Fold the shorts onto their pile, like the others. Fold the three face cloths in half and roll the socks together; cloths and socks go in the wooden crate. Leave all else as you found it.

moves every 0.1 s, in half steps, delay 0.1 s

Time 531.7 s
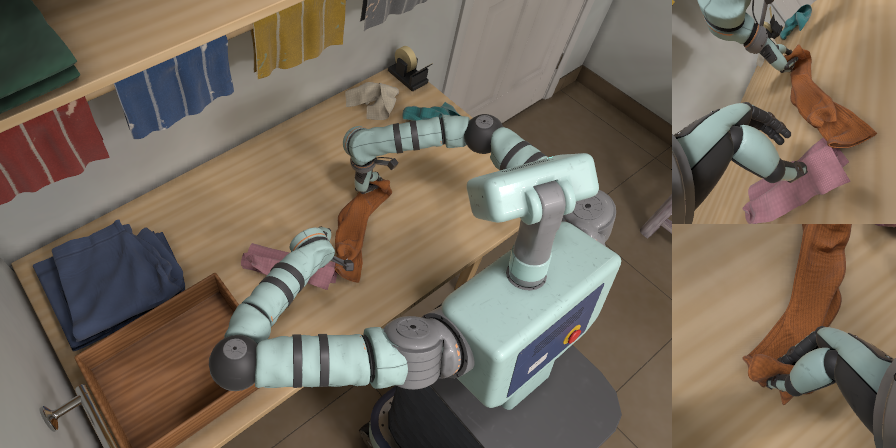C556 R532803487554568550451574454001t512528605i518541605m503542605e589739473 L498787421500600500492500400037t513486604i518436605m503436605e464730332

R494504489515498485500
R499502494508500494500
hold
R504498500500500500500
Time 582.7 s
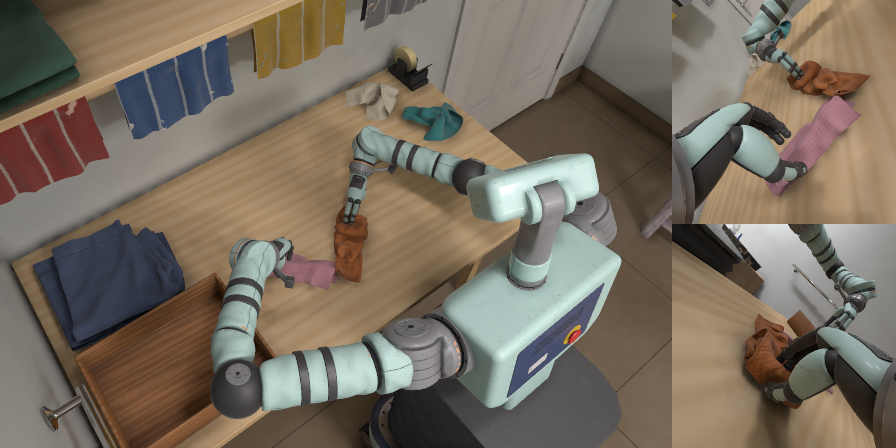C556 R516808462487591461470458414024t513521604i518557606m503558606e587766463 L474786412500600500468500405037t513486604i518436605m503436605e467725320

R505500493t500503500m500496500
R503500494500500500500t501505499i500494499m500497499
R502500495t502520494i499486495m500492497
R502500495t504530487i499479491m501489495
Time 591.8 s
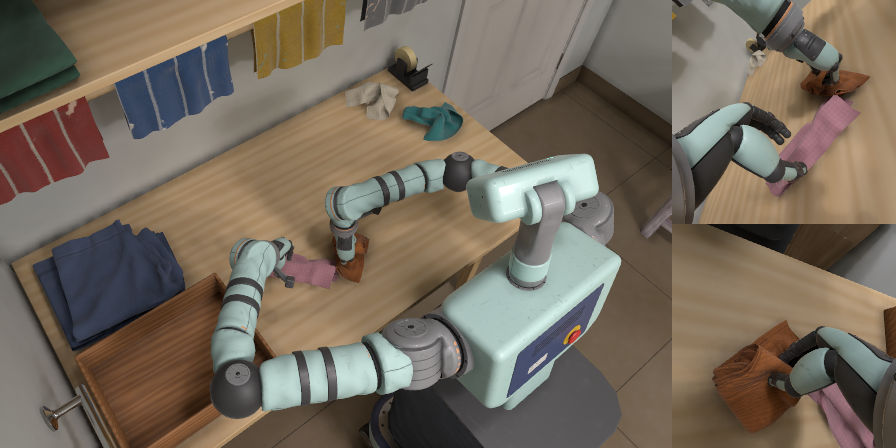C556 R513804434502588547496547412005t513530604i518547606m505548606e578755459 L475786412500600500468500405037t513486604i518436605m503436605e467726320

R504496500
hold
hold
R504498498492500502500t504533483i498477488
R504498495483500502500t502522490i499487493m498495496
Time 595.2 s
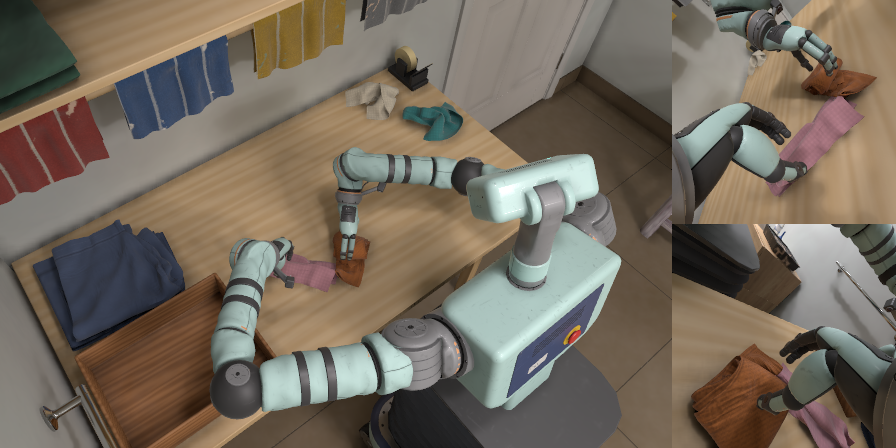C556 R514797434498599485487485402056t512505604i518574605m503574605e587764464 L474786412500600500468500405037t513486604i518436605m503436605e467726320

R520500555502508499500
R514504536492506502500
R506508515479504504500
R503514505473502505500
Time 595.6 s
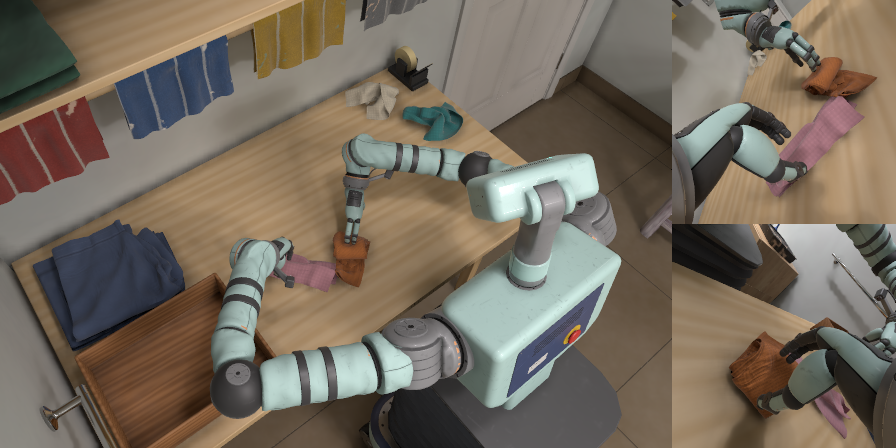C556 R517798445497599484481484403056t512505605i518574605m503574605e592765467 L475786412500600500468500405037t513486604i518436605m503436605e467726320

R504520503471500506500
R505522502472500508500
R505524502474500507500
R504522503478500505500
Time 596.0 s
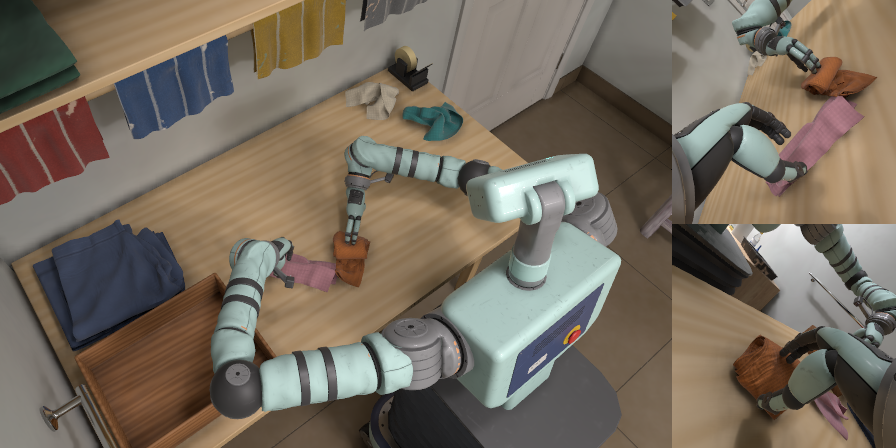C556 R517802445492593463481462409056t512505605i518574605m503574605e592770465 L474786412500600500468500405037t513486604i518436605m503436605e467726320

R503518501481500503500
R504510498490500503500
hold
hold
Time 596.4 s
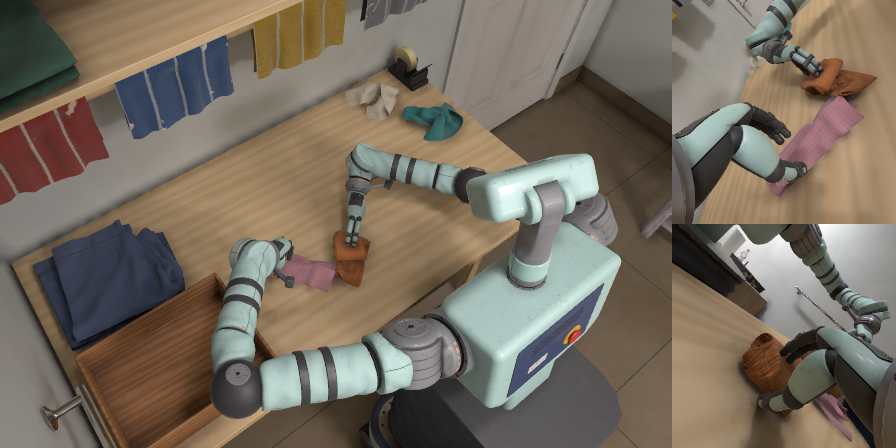C556 R517806445490586451483450415056t512505605i518574605m503574605e590772462 L474786412500600500468500405037t513486604i518436605m503436605e467726320

Rt501499500
Rt501502500i500496501m500498500
R501500497t501507500i500491501m500492500
R501502493502500499500t501512500i500487500m500488500
R501502493504500498500t500511500i500489500m500488500
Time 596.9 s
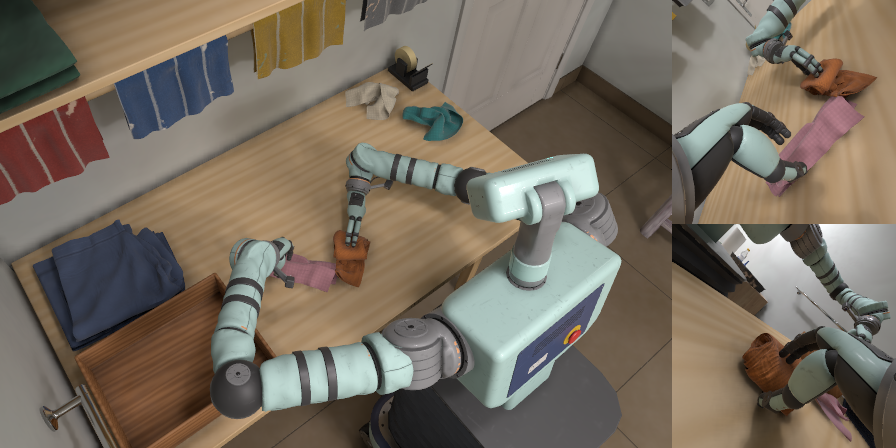C556 R517807446490587451483450415051t513508605i518570606m503571605e589772461 L474786412500600500468500405037t513486604i518436605m503436605e467726320

R502502495504500498500t500510500i500489500m500488500
R503500492504500498500t500509500i500494500m500494500
R503500492t500503500i500494500m500494500
R503502494503500501500t500504500
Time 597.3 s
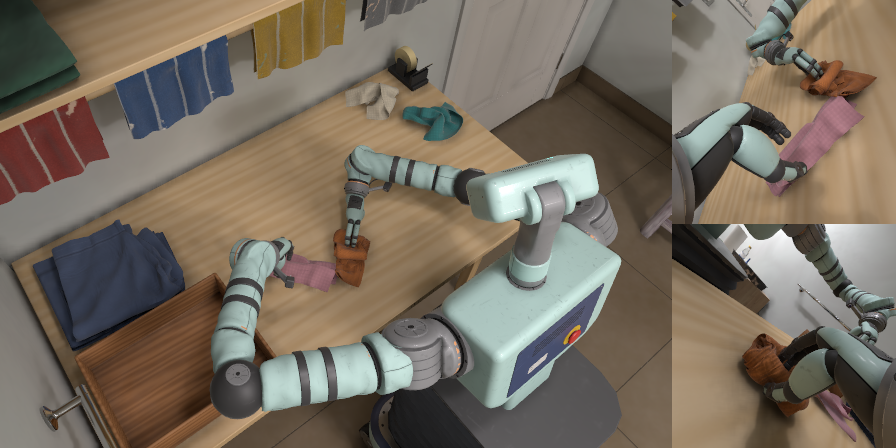C556 R516808444491588453482452414026t513520605i518558606m503558606e589772461 L474786412500600500468500405037t513486604i518436605m503436605e467726320

R503502494t501510497i499491497m500495498
R502502495t502523492i499483494m500491496
R501502493t503524491i499483493m500491496
R503502494t502515495i499488496m500494498
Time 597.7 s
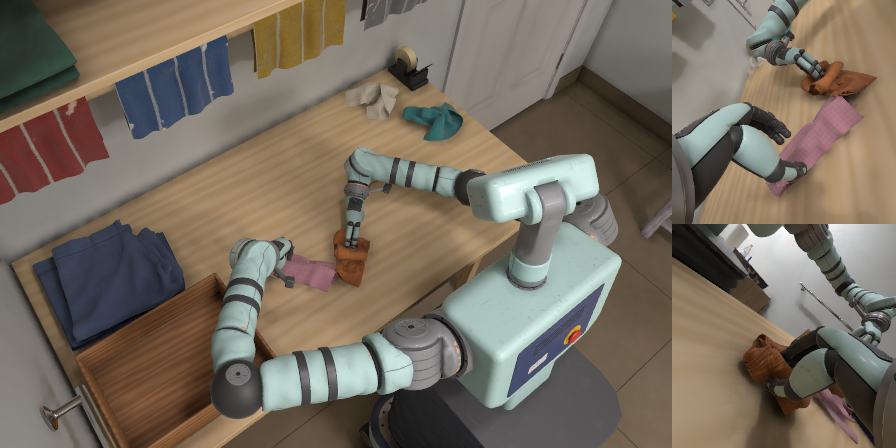C556 R516808443491588454482453414012t513529603i518551604m503554604e589773461 L475786412500600500468500405037t513486604i518436605m503436605e467726320

R503502494t501509497i499491497m500496499
R502500495502500499500t501507498i500493498m500497500
R502500495t501504499i500495499m500498500
R503500494t501501500i500496500m500499501
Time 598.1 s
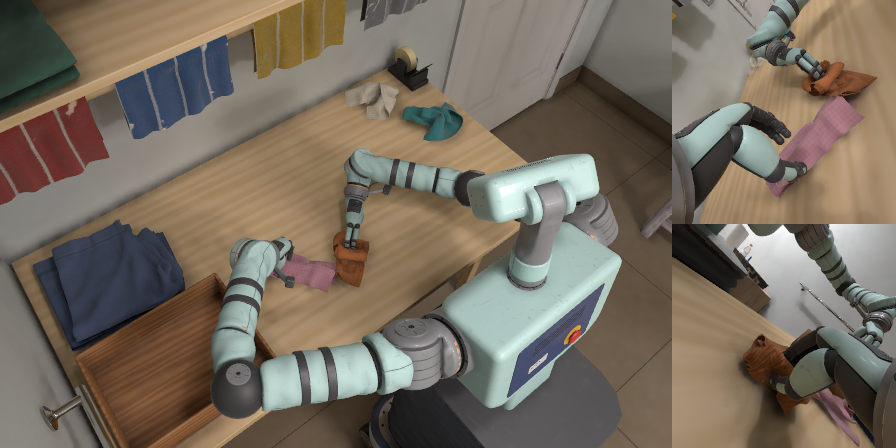C556 R516808442491588454482453413008t513530603i517551604m503552604e589773460 L475786412500600500468500405037t513486604i518436605m503436605e467726320

Rt500500501i500497500
R504502498t500500501
hold
Rt500501500i500498500
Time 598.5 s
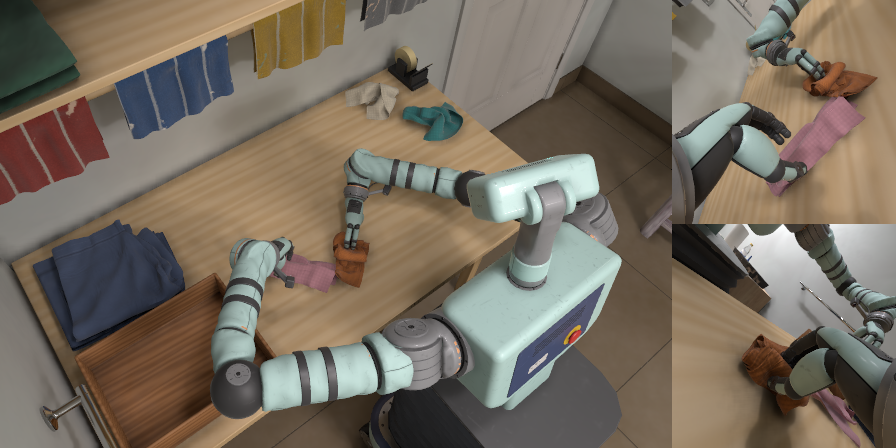C556 R516808441491589454482453413009t513528604i518549605m503551605e590773461 L475786412500600500468500405037t513486604i518436605m503436605e467726320

hold
Rt501502499i500497499m500498500
Rt502512496i500490497m501495499
Rt503524490i499483493m501491497
Rt504531484i499478489m501489495
Rm500489495
hold
Rt505530484i500478489
Rm501489495
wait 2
R504498498506500499500
R503494496514500497500
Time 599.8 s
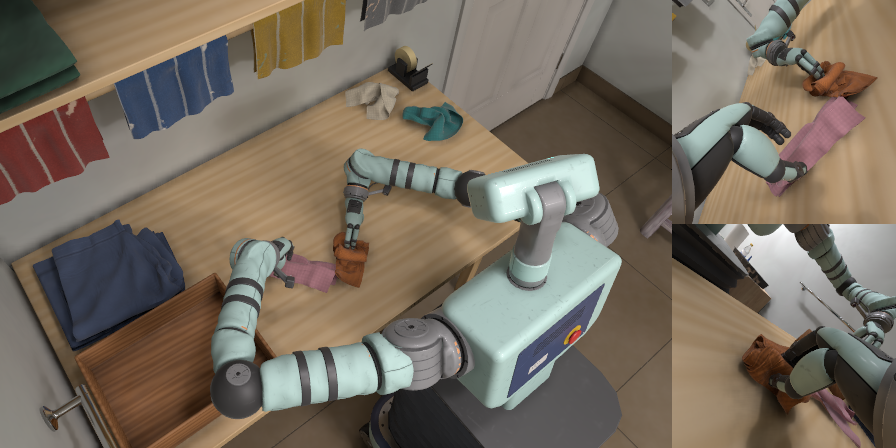C556 R516808441491589454482453413006t512530603i517548605m504549604e590773460 L475786412500600500468500405037t513486604i518436605m503436605e467726320

R502490495521500496500
R502486495522502495500
R502484495525500496500t505531484i500478489
R503482494525500496500m500489495
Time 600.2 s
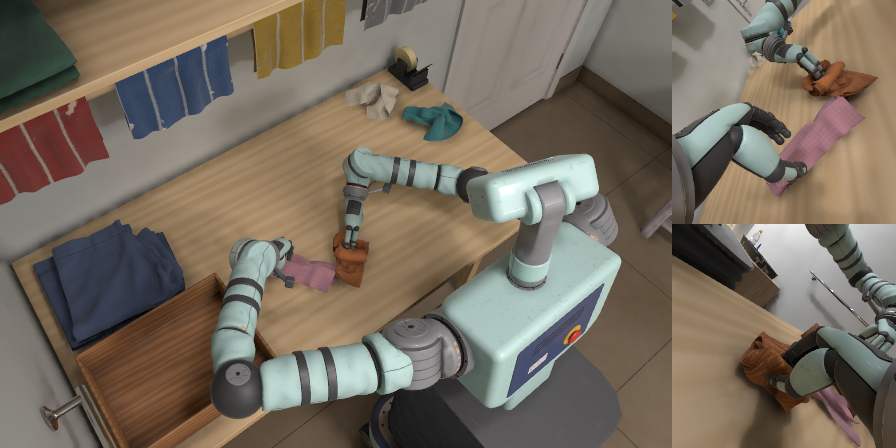C556 R516807441494594467480466408006t512530604i517548605m504548604e591772463 L474786412500600500468500405037t513486604i518436605m503436605e467726320

R503482492527500495500
R503482492529500496500t505532483i499478489
R502482490531500495500
R501482488533498494500
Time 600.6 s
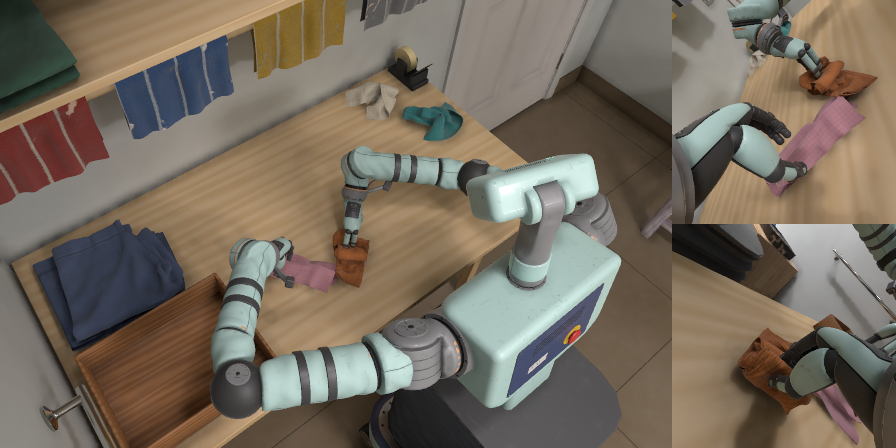C556 R516804440497599487480487403005t512529604i517547605m502548604e591768465 L474786412500600500468500405037t513486604i518436605m503436605e467726320

R501480488533498494500m502489495
R502478486533496494500
R501480484535496493500
R501482481536496495500
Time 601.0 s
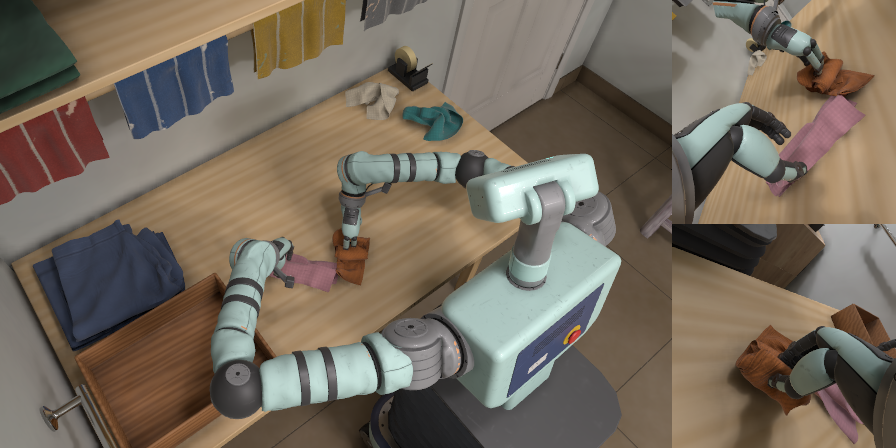C556 R515800438502599513482513403005t512529604i518546605m505547604e588761466 L474786412500600500468500405037t513486604i518436605m503436605e467726320

R501486481536496495500
R501490481535496493500t505534482
R502494478533494494500
R502498478532494497500i497479489
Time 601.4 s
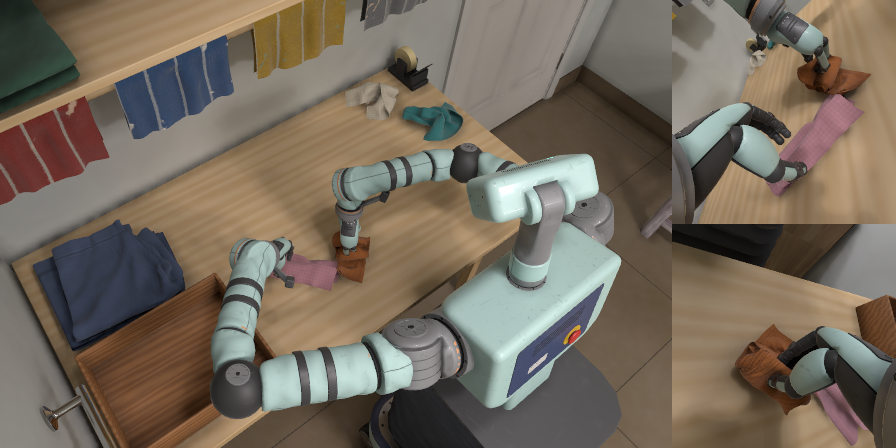C556 R515797435506592540486540410005t512529604i518545605m505546604e581753464 L474786412500600500468500405037t513486604i518436605m503436605e467726320

R504498478532494497500
R503498476530494498500
R503500476528494497500m499490496
R504500473526494498500
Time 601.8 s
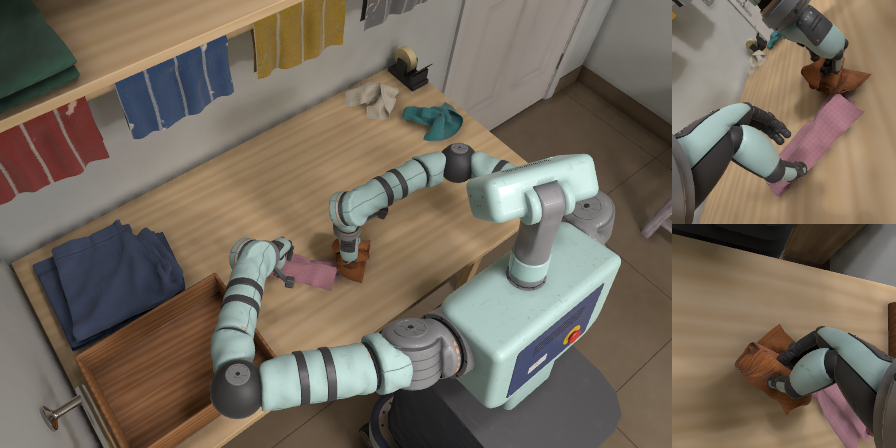C556 R515797431506579561491561422005t512528604i519545605m505546604e575747459 L474786412500600500468500405037t513486604i518436605m503436605e467726320

R504504473524496499500
R505510470520498499500m500490495
R505512470515498499500
R506512472513498500500
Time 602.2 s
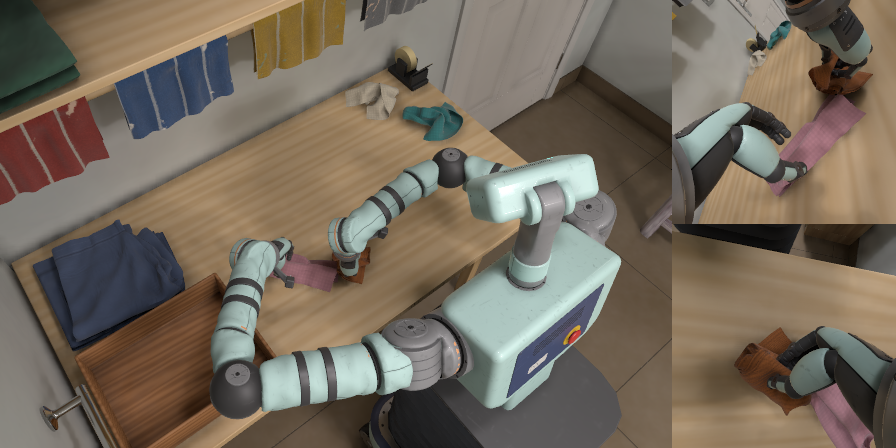C556 R515799425505566575495575434005t512528605i518544604m504546604e569744452 L474786412500600500468500405037t513486604i518436605m503436605e467726320

R506510481509498500500t505536481
hold
hold
hold
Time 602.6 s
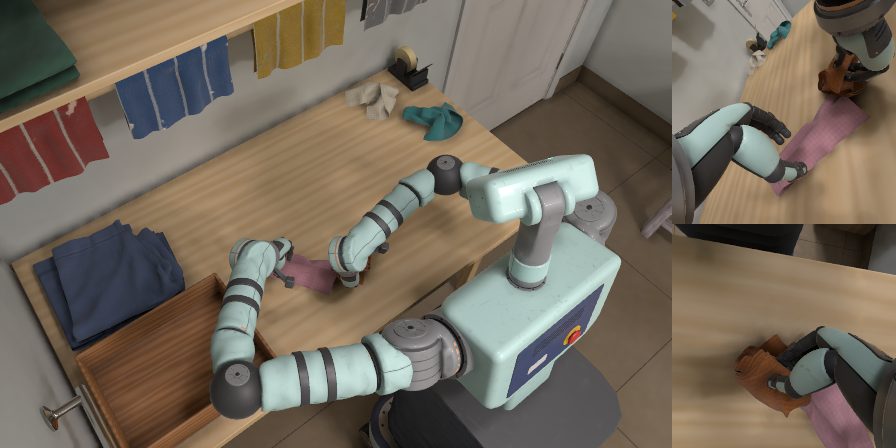C556 R516801422505561579496579439005t512528605i518544604m504546604e567744448 L474786412500600500468500405037t513486604i518436605m503436605e467726320

R502496499
hold
hold
hold
hold
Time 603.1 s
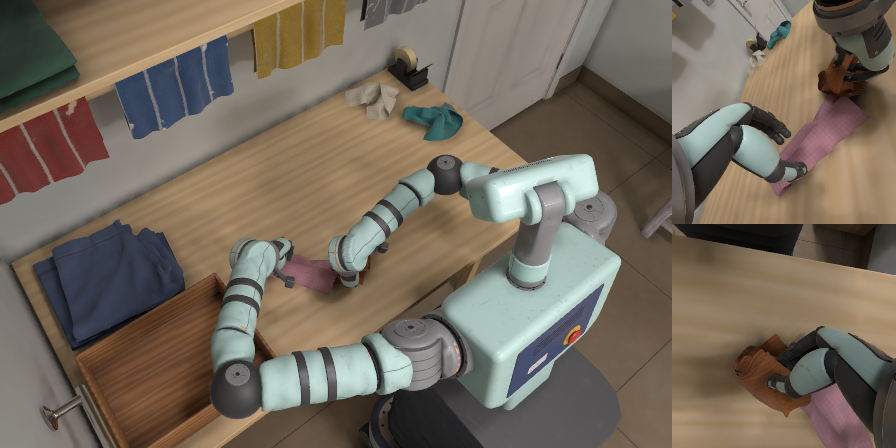C556 R516801422505561579496579439005t512528605i518544604m504546604e567744448 L474786412500600500468500405037t513486604i518436605m503436605e467726320

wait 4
R504498498
R502500487491500500500
R502500478482500500500
R502500483473500500500
R501500488469500501500
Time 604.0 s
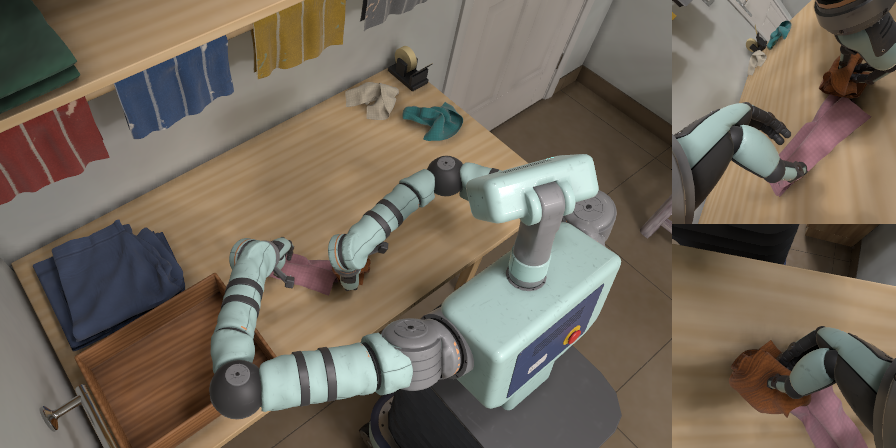C556 R516802418505568573496573432005t512528605i518544605m504546604e567746448 L474786412500600500468500405037t513486604i518436605m503436605e467726320

R503502494467500501500i497479489
R503502496468500503500
R502500499472500503500m500489495
R503498501479500502500
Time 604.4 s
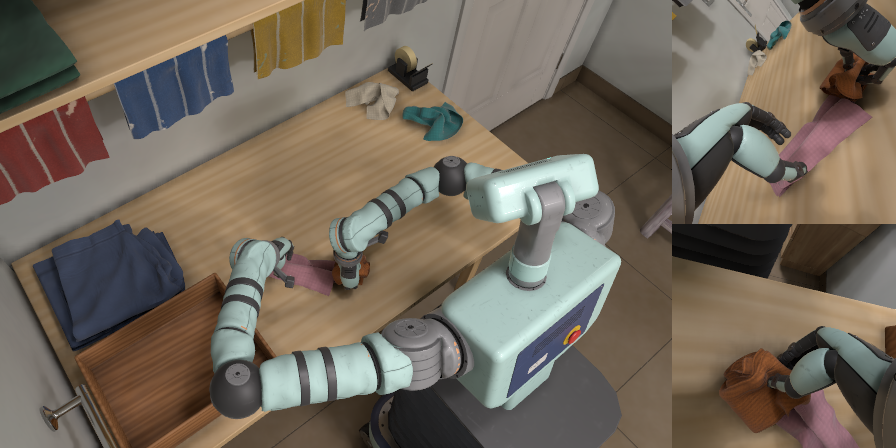C556 R515803416504584554495554416005t512528604i518545605m504546605e572752453 L475786412500600500468500405037t513486604i518436605m503436605e467726320

R503498501488500499500
R504498498496500500500i497478488
hold
hold
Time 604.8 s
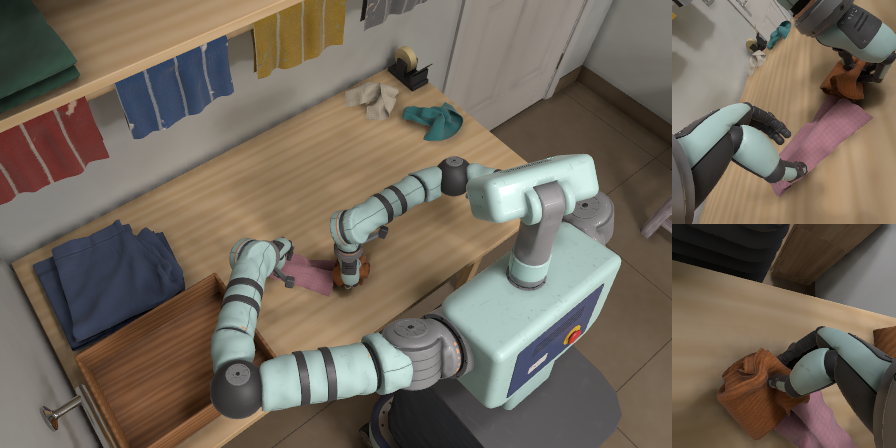C556 R515803416503588547494547412005t512529604i518545605m505546605e574755455 L474786412500600500468500405037t513486604i518436605m503436605e467726320

hold
hold
R503498501
hold
R503498501
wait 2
R503496501489500501500t504531484i498481490m499491495
R503496501479500502500t502513495i499497498m499503499
R504496500479500502500t501491500i500516500m499513500
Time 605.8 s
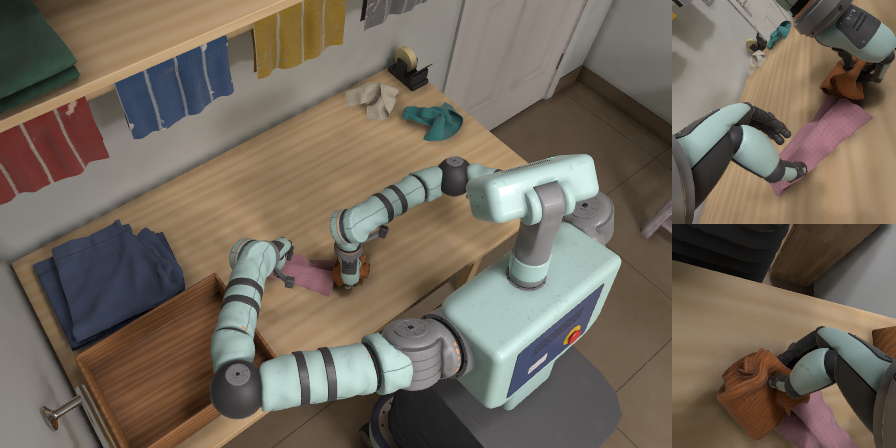C556 R515803416503590544494544410005t512529604i518545605m504546605e575755456 L474786412500600500468500405037t513486604i518436605m503436605e467726320

R504498498483500502500t501482500i500521500m500517500
R503498496485500501500t500478500i500521499m500518500
R503498496484500499500i500512499
R503498496482500500500t500494500i500504500m500505500
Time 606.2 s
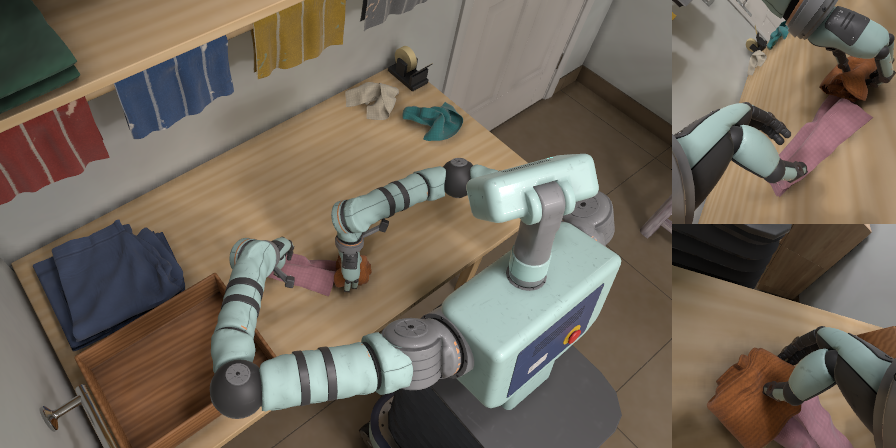C556 R516803416502595530494530405036t513515604i518565606m503563605e578759457 L474786412500600500468500405037t513486604i518436605m503436605e467726320

R502496499481500503500t500500501i500499500
R502496499480500501500t500502500
R504496498480500501500i500499500
R503496496480500501500t500501500
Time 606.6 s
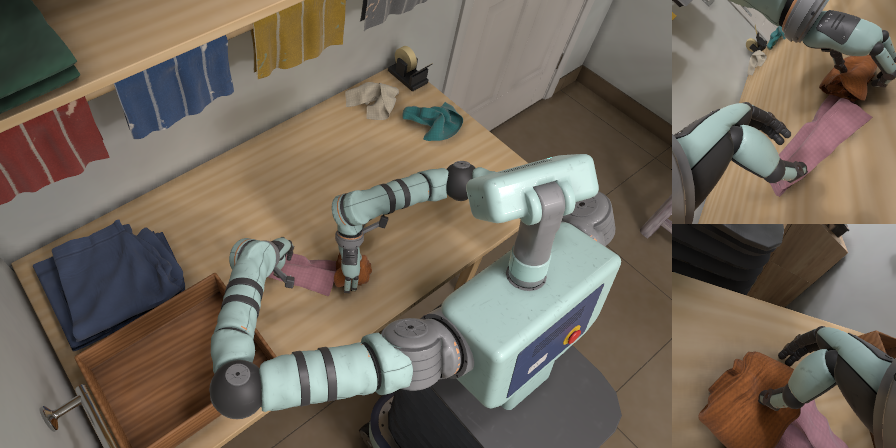C556 R515803415501599516493516402046t513510605i518568605m503568605e580763458 L474786412500600500468500405037t513486604i518436605m503436605e467726320

R503496496485500501500
R504496498485500501500
R502496499483500502500
R502496499480500501500
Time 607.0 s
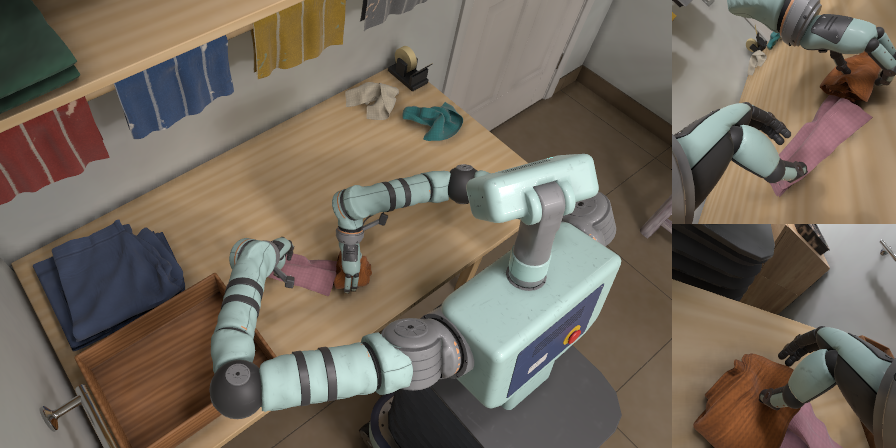C556 R515803414500600503493503400045t513510605i518568605m503568605e583766458 L474786412500600500468500405037t513486604i518436605m503436605e467726320

R504494500479500502500
R504494500480500501500
R502494499482500500500
R502496499489500501500
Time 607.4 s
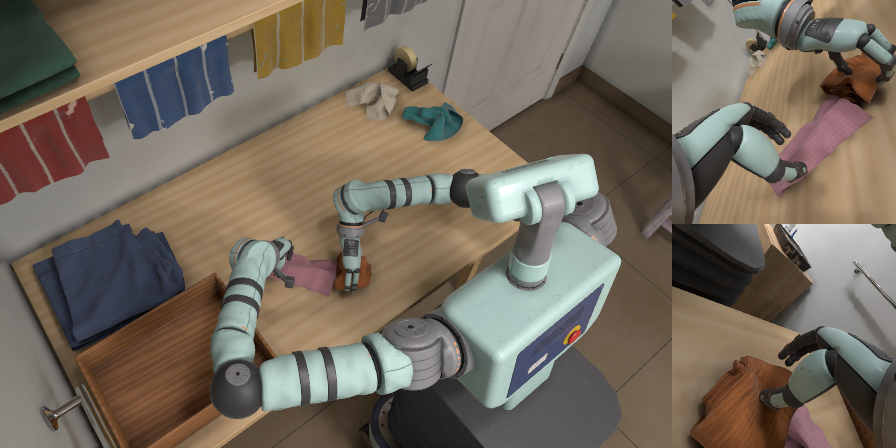C556 R515802413499599487493487401045t513510605i518568605m503568605e585770458 L474786412500600500468500405037t513486604i518436605m503436605e467726320

hold
hold
hold
R504478500502504499500
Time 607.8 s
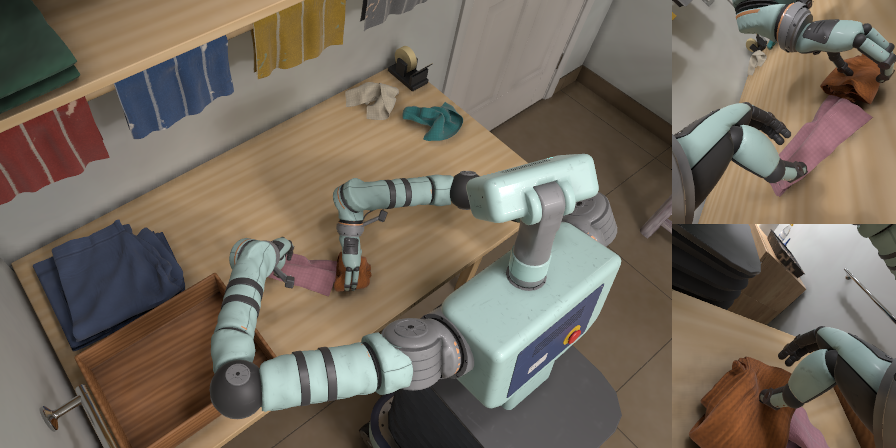C556 R515802413499598483493483402045t513510605i518568605m503568605e585771458 L474786412500600500468500405037t513486604i518436605m503436605e467726320

R504458503504508500500
R505452509504514500500
R504454516504518500500
R503458528503522501500
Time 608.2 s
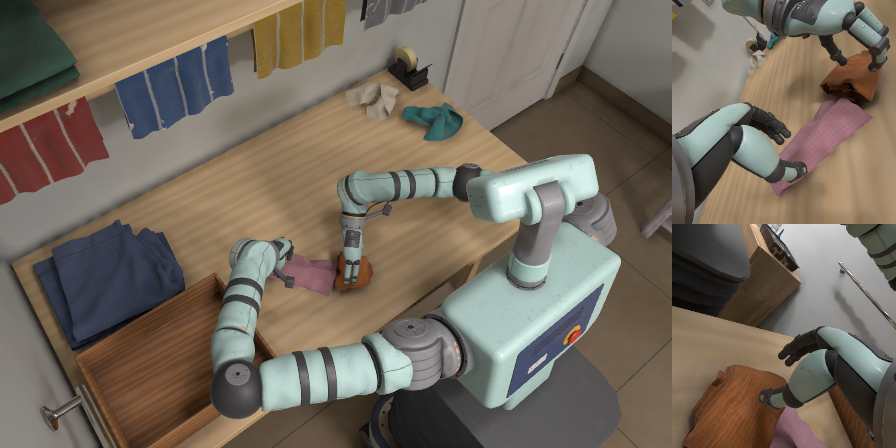C556 R516794415498599486485486402045t513511605i518568605m503568605e586768461 L474786412500600500468500405037t513486604i518436605m503436605e467726320

R502460538500526500500
R501464549500530500500
R499470559500530500500
R498476566498526501500
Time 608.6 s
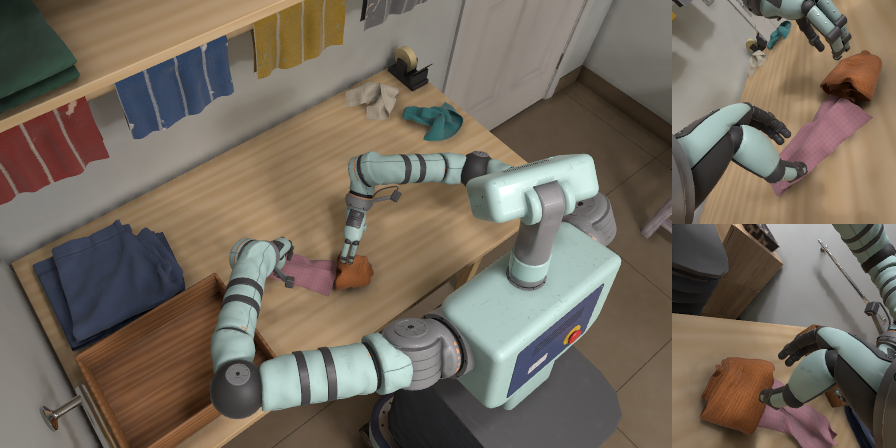C556 R515786424495599487465487407045t513511605i518568605m503568605e591764467 L474786412500600500468500405037t513486604i518436605m503436605e467726320

R499480571500524500500
R498488566500522500500
R497492556500518500500
R501496531
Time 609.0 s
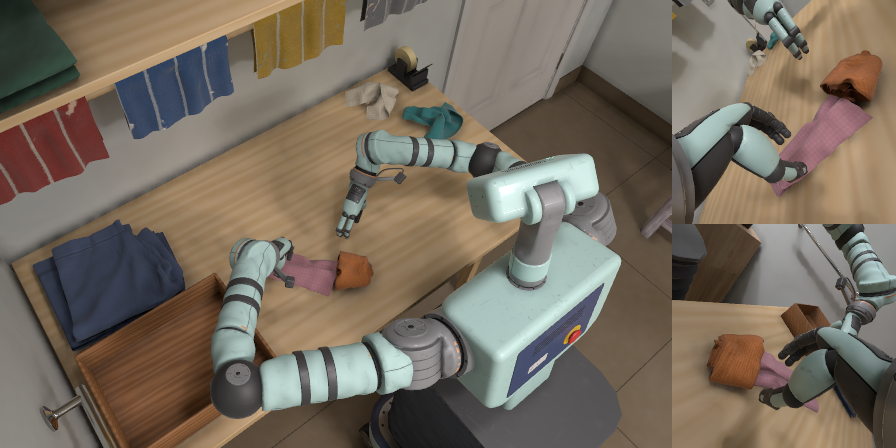C556 R514783439493599488449486415045t513511605i518568605m503568605e596761472 L475786412500600500468500405037t513486604i518436605m503436605e467726320

R503496510
hold
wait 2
R504498500 L505496502
R506498503 L506496503 B500502500
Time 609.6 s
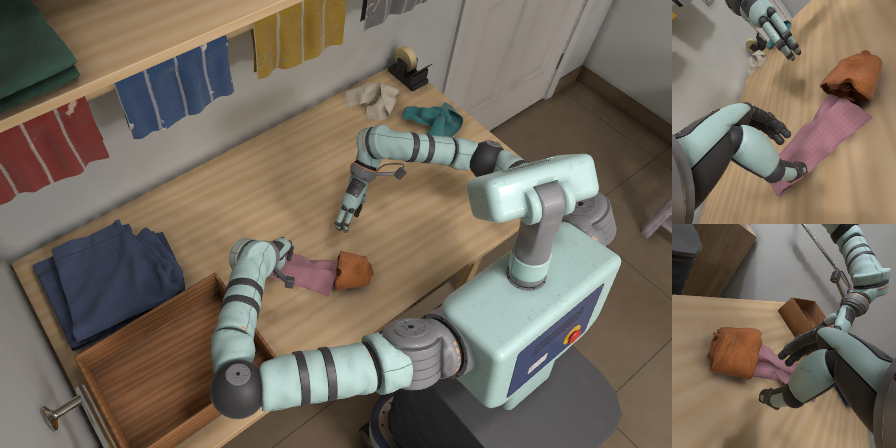C556 R514783442493599488447486416045t513511605i518568605m503568605e597761473 L474786412500600500468500405037t513486604i518436605m503436605e467726320

R510496506 L510498506 B500504500
R512496505 L510498506 B500506500
R513498507 L513498507 B500508500
R514498510 L516496510 B499510500
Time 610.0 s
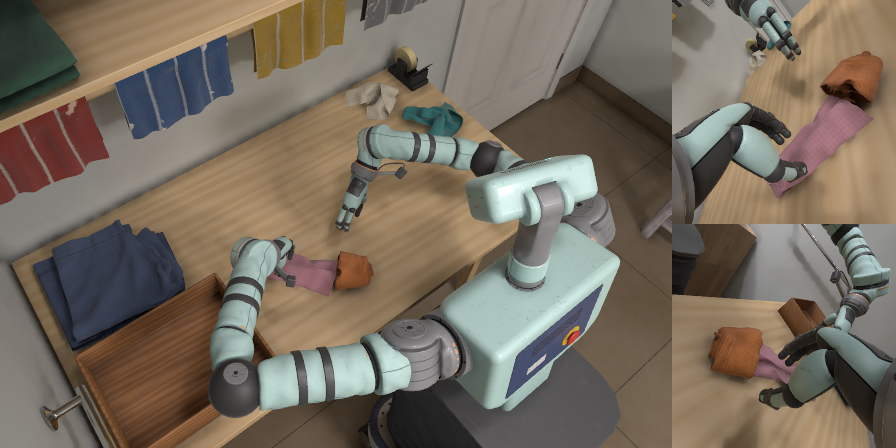C556 R514783442493599488447486416045t513511605i518568605m503568605e598761473 L475786413500600500468500405037t513486604i518436605m503436605e465726320

R518496513 L518496513 B499511500
R521496514 L521496514 B500512500
R524498515 L522496516 B500513500
R523498517 L523498517 B499514500
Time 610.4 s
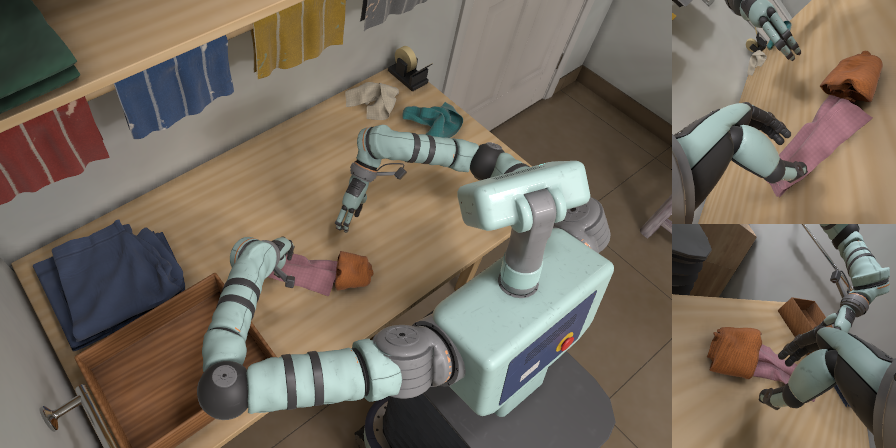C556 R514783442493599488447486416045t513511605i518568605m503568605e597761472 L475786412500600500468500405037t513486604i518436605m503436605e461727320

R524496519e518508504 L525498518 B499514500
R526496516 L526496516 B499515500
R527498517 L527496517 B499516501
R526498520 L525496518 B500516501
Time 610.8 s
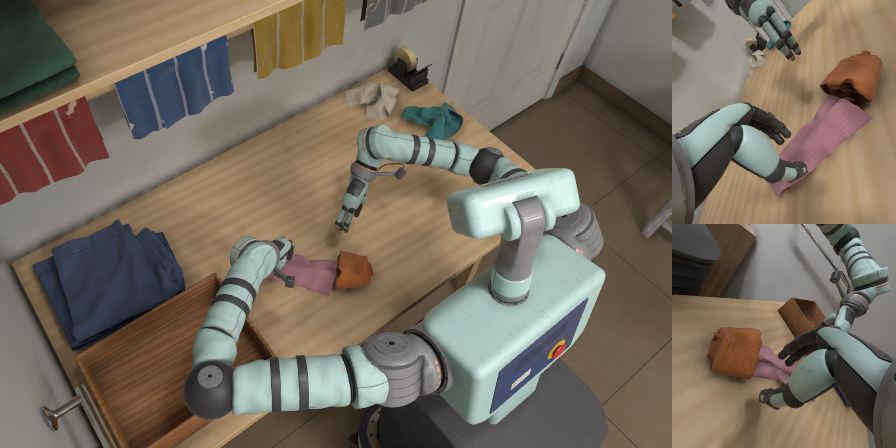C556 R514783442493599488447486416045t513511605i518568605m503568605e597762469 L475786412500600500468500405037t513486604i518436605m503436605e455728320

R524496519 L524498519 B500516500
R524498519 L525498521 B499515500
R525498518 L525496518 B499515500
R527496517 L526496516 B500514500
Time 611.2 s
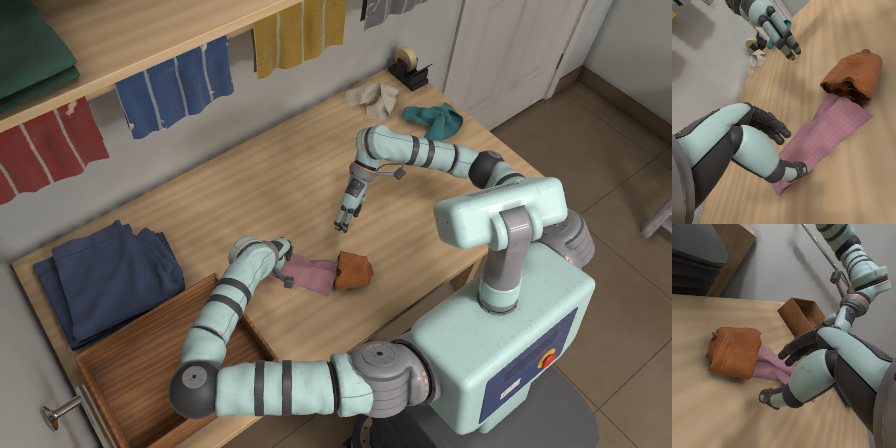C556 R513783442493599488447486416045t513511605i518568605m503568605e597762466 L474786412500600500468500405037t513486604i518436605m503436605e449730320

R524496515 L524496515 B500513500
R519498515 L522498516 B499513500
R518498513 L519498515e500498525 B499512500
R517496511 L516496510e500498522 B500510500
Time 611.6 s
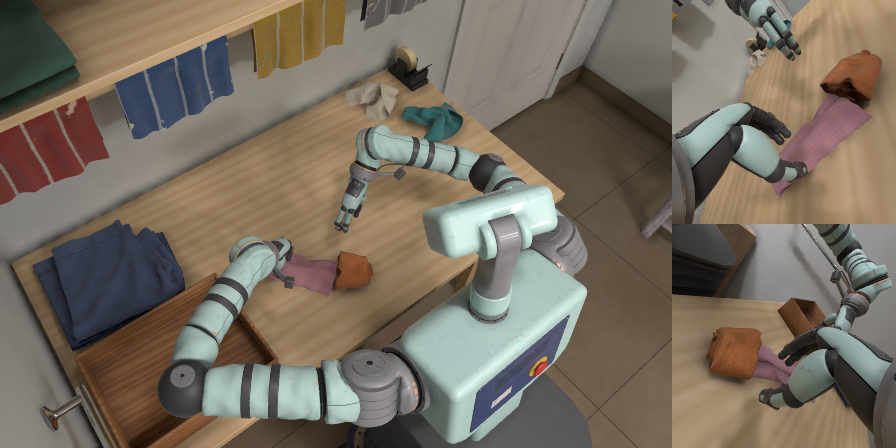C556 R514783442493599488447486416045t513511605i518568605m503568605e597762464 L474786412500600500468500405037t513486604i518436605m503436605e444731321

R516496510 L515494508 B500508500
R514498509 L514496509 B500506500
R510498506 L511498508 B500505500
R506498503
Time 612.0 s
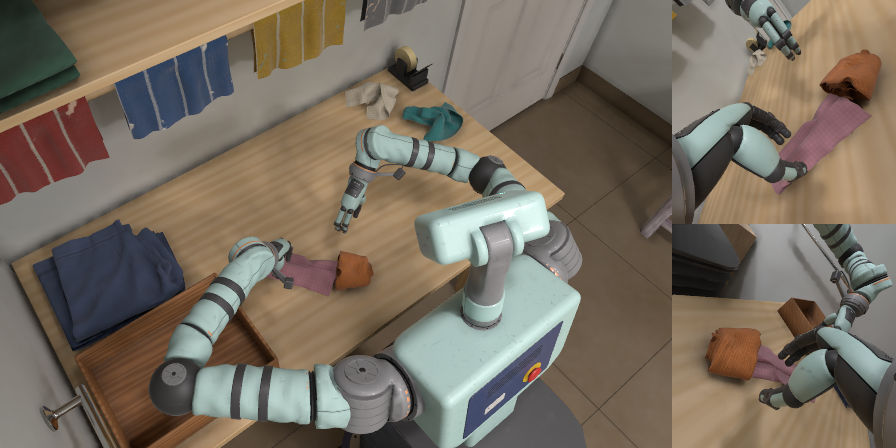C556 R513783442493599488447486416045t513511605i518568605m503568605e596762462 L474786412500600500468500405037t513486604i518436605m503436605e441731322

R504498500 L504496500 B499501500
hold
hold
hold
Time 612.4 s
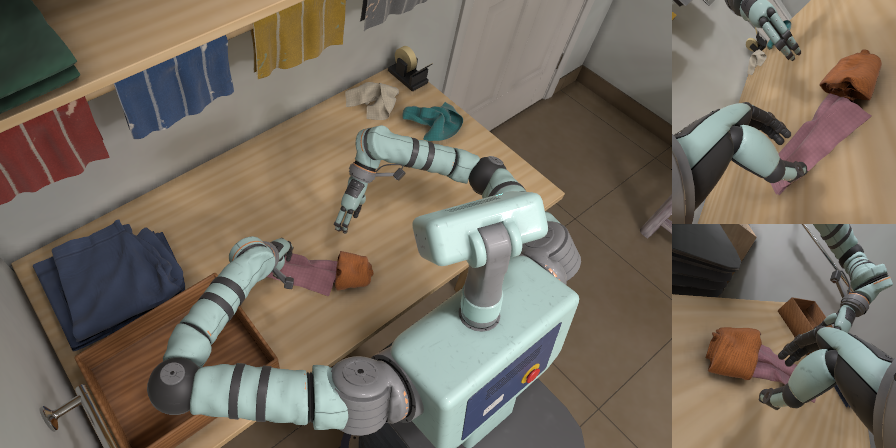C556 R514783442493599488447486416045t513511605i518568605m503568605e596762461 L474786412500600500468500405037t513486604i518436605m503436605e440731322

hold
hold
R502494499 L502494499
Re497504506 Le497506504
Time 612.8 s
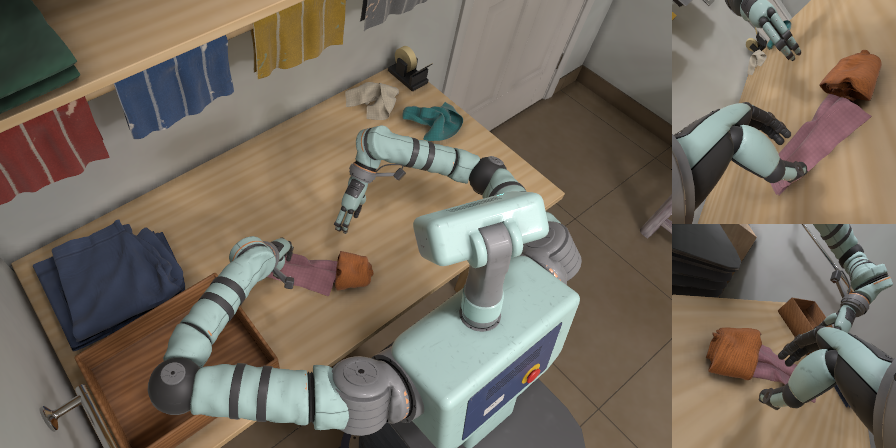C556 R514783442493599488447486416045t513511605i518568605m503568605e596762461 L474786412500600500468500405037t513486604i518436605m503436605e440731322

R504494498e495512512 L504494498e495512503
Re492518515 Le495518503
Re491518518 Le492520502
Re492520520 Le492522502
